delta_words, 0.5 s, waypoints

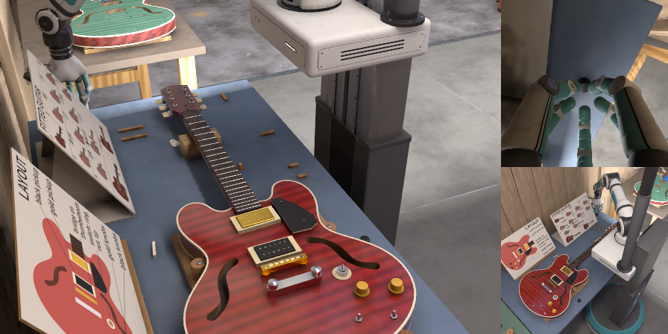R -521 745 1424, 0 100 0, 30 0 95, 28, tips 0 -22 147, 21 -6 146, 13 18 146, -13 18 146, -20 -6 146. Base. Camera 802, -2 56 83, 100 3 0

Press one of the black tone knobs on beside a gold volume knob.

R right 5 down 22 away 1 cw 1 open 1i500500500m499499500r501499500l501500500 B500500500
